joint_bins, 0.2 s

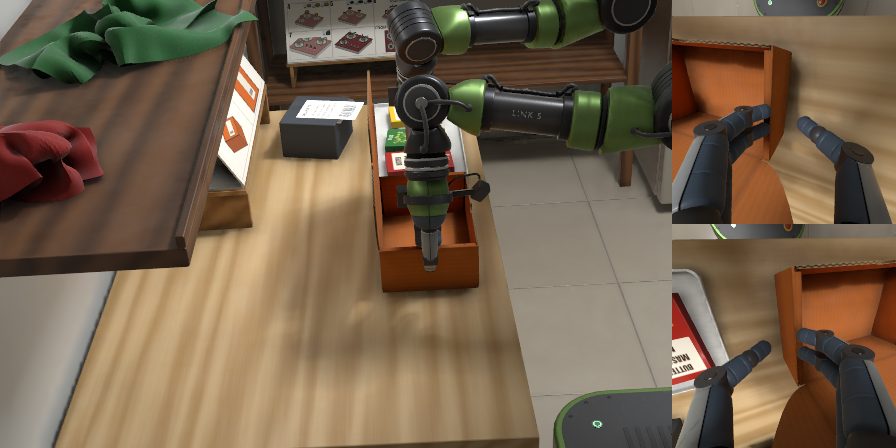R joints -17 6 91 -23 -102 -77, 480 -105 84, 0 28 -96, 0 96 28, 29, tips 0 -23 145, 12 23 146, -12 23 146. L joints -9 4 93 -23 -100 -85, 480 159 86, 0 -29 -96, 2 96 -29, 29, tips 0 23 146, 12 -22 146, -12 -23 146. Torso joints 745. Base. Camera 525 1422 912, 6 -85 -52, -100 -2 -8

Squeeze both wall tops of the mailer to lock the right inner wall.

128 128 123 128 132 130 56 128 128 128 128 128 129 128 128 128 128 129 123 128 132 130 56 128 128 128 128 128 128 128 129 128 128 128 128 128
